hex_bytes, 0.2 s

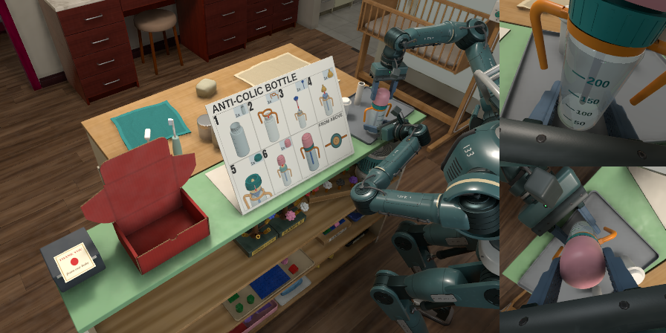R 468 771 1173, -1 100 -3, -99 -1 -13, 52. L 466 901 1176, -49 38 79, 85 -1 53, 52. Base. Camera 928, 0 69 72, 100 0 0

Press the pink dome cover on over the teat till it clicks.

80280583B80F7A77FE9238008008008008008009D2800800800
